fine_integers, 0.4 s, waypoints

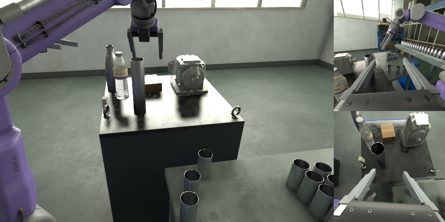R 512 -90 290, 44 29 -85, 56 -83 0, 80. L 372 163 315, 32 -95 -7, -94 -32 12, 80. Camera -95 -589 503, 72 49 -49, 57 -82 1
51237,-8956,29038,-27561,-8394,-7810,8000,37242,16258,31454,15427,-9709,13167,8000

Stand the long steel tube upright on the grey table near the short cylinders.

54315,-1800,26040,-28543,-8132,-6062,8000,37244,16270,31460,15417,-9709,13165,8000
